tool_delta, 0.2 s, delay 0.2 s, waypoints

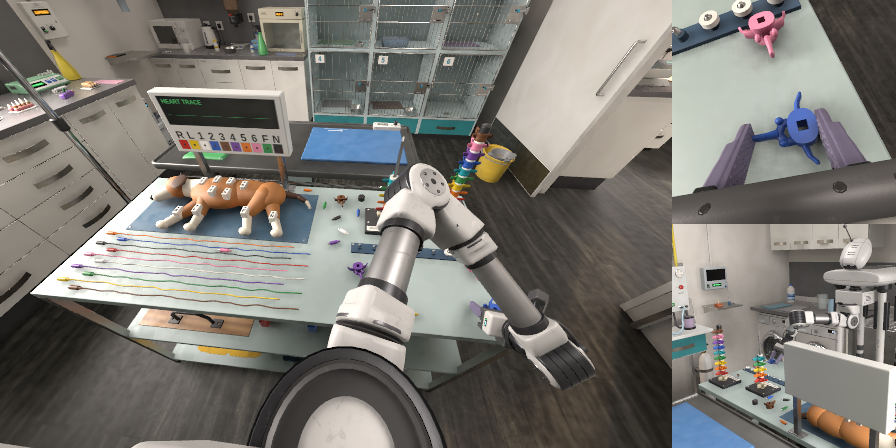R 403 586 247, 15 71 69, 98 0 -21, 60. Base. Camera 606, 0 72 69, 100 0 0

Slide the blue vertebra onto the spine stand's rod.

R500500500500500500490 B500500500
